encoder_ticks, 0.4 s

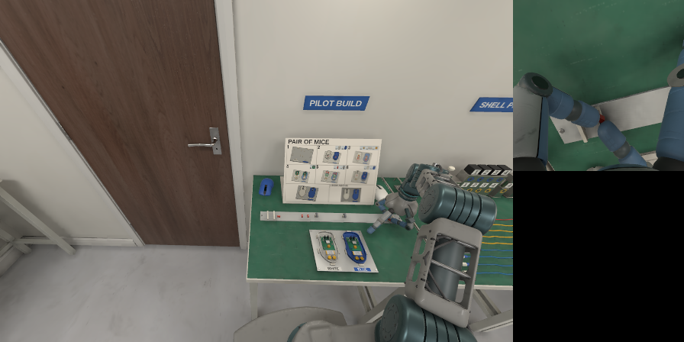R joints 93 -54 52 67 0 62 -58, 435 -482 4, 0 0 -100, 95 32 0, 5, tips 0 -12 128, 121 0 141, 0 12 128, -121 0 141. Torso joints 525. Base. Camera 24 150 707, 76 -11 -64, -15 -99 0
3107,1437,2638,2805,2050,2749,1387,5,0,-12,128,121,0,141,0,12,128,-121,0,141,525,0,0,2048

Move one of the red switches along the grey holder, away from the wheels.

3107,1437,2638,2806,2050,2748,1387,6,0,-13,128,121,0,141,0,13,128,-121,0,141,525,0,0,2048
